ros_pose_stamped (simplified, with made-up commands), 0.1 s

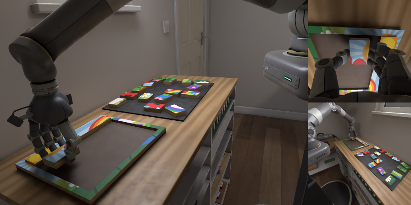R 773 139 63, 3 -2 -100, 89 -44 4, 48, tips 0 -38 175, 30 33 178, 0 34 178, -30 34 178. Base. Camera 448 625 385, 10 -93 -36, -99 -7 -8
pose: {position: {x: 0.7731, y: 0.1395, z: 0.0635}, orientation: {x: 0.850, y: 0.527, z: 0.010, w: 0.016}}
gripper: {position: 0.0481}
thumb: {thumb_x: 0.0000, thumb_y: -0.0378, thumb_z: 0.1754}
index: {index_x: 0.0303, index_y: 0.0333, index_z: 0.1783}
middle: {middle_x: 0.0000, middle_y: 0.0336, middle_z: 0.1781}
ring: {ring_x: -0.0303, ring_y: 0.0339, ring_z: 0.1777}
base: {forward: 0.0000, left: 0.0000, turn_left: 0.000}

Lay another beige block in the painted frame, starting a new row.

pose: {position: {x: 0.7753, y: 0.1388, z: 0.0503}, orientation: {x: 0.850, y: 0.526, z: 0.010, w: 0.015}}
gripper: {position: 0.0334}
thumb: {thumb_x: 0.0000, thumb_y: -0.0133, thumb_z: 0.1681}
index: {index_x: 0.0303, index_y: 0.0200, index_z: 0.1753}
middle: {middle_x: 0.0000, middle_y: 0.0212, middle_z: 0.1752}
ring: {ring_x: -0.0303, ring_y: 0.0220, ring_z: 0.1749}
